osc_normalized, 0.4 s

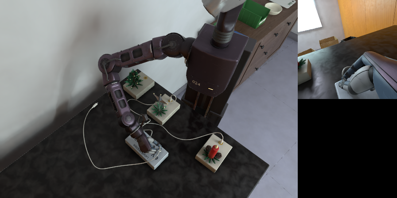R 349 -72 1078, -41 66 -63, 84 54 1, 0, tips 14 30 104, 14 44 105, 5 37 55, -8 33 50, -17 33 45. Base. Camera 735 93 2071, -50 -28 -82, -50 87 0

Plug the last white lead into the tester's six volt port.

[0.003, -0.004, -0.010, 0.000, 0.000, 0.000, 1.00, 0.000, 0.000, 0.000, 0.000, 0.000, 0.000, 0.000, 0.007, -0.014, -0.005, 0.010, -0.013, -0.006, 0.007, -0.010, 0.000, 0.000, 0.000]
